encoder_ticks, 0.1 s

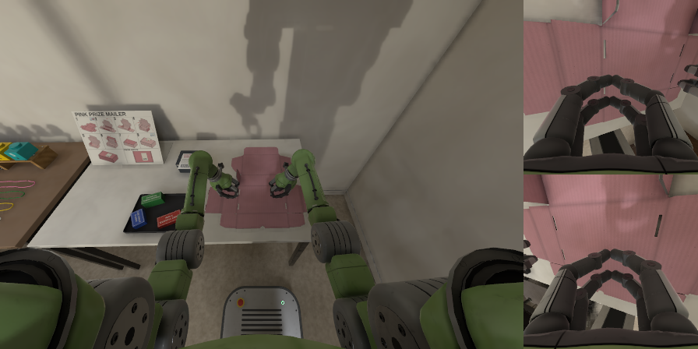R joints -5 -1 67 25 56 -108 127, 556 -64 74, 1 37 -93, 3 -93 -37, 0, tips 18 -7 146, 18 6 146, -18 7 146, -18 -5 147. L joints 4 -3 61 39 61 -117 130, 551 133 79, 4 -37 -93, 2 -93 37, 0, tips 18 7 145, 18 -4 145, -18 -7 144, -18 4 145. Torso joints 713. Base. Head 0 52. Camera 109 0 792, 61 0 -79, 0 -100 0
1993,2039,2813,2332,2685,824,3497,0,18,-7,146,18,6,146,-18,7,146,-18,-5,147,2090,2012,2745,2489,2747,716,3523,0,18,7,145,18,-4,145,-18,-7,144,-18,4,145,713,0,0,2048,2048,2640

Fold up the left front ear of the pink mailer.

1992,1944,2901,2310,2736,741,3558,0,18,-5,145,18,4,144,-18,4,144,-18,1,145,2150,1953,2798,2458,2801,618,3541,0,18,8,145,18,-5,145,-18,-7,145,-18,3,144,713,0,0,2048,2048,2640
